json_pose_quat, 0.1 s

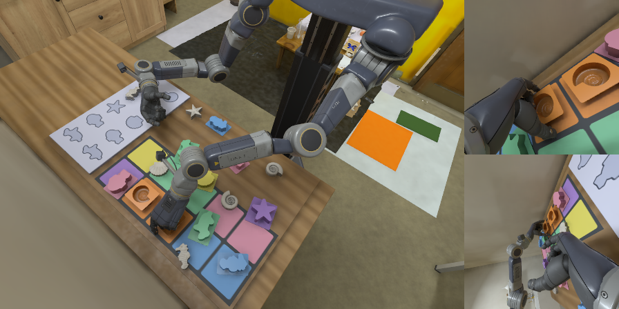R 503 -244 166, 0 93 37, 81 22 -55, 52, tips 15 1 125, 15 92 125, 7 43 74, -10 40 66, -21 39 59. L 718 -16 28, 0 0 -100, -100 0 0, 61, tips 15 5 124, 15 -99 125, 6 -43 70, -10 -41 60, -22 -40 55. Base. Camera 812 249 783, -45 -30 -84, -63 78 6
{"right": {"position": [0.503, -0.244, 0.166], "rotation": [0.738, -0.499, -0.254, -0.376], "gripper": 0.052, "thumb": [0.015, 0.001, 0.125], "index": [0.015, 0.092, 0.125], "middle": [0.007, 0.043, 0.074], "ring": [-0.010, 0.040, 0.066], "little": [-0.021, 0.039, 0.059]}, "left": {"position": [0.718, -0.016, 0.028], "rotation": [0.002, -0.707, 0.707, -0.002], "gripper": 0.061, "thumb": [0.015, 0.005, 0.124], "index": [0.015, -0.099, 0.125], "middle": [0.006, -0.043, 0.070], "ring": [-0.010, -0.041, 0.060], "little": [-0.022, -0.040, 0.055]}, "base": [0.000, 0.000, 0.000]}

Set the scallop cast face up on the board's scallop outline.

{"right": {"position": [0.503, -0.244, 0.165], "gripper": 0.048, "thumb": [0.015, 0.004, 0.125], "index": [0.015, 0.088, 0.125], "ring": [-0.010, 0.040, 0.065]}, "left": {"middle": [0.006, -0.043, 0.074], "ring": [-0.010, -0.040, 0.065], "little": [-0.021, -0.039, 0.058]}}
